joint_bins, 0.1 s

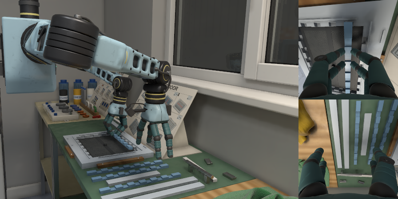R joints 59 94 -74 126 83 -77 -57, 347 -375 135, 0 0 -100, 0 100 0, 112, tips 19 -66 131, 19 66 131, -19 66 131, -19 -66 131. L joints 74 30 -100 99 -97 77 69, 388 79 45, -17 -1 -98, 98 -1 -17, 11, tips 19 13 130, 19 -14 131, -19 -14 131, -19 13 130. Torso joints 688. Base. Camera -34 -1079 421, 45 87 -18, 89 -45 3

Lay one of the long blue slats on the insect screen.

128 128 128 128 128 128 128 255 128 128 128 128 128 128 128 128 128 128 128 128 128 128 128 127 128 128 128 0 128 128 128 128 128 128 128 128 128 128 128 128 128 128 128 128
